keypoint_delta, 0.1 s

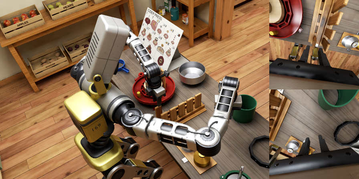R 275 987 773, 0 100 0, 98 0 -20, 30. L -36 973 897, 0 100 0, 49 0 -87, 30. Base. Camera 1139, -11 69 71, 99 16 0

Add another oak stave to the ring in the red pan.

R500500500 L500508500
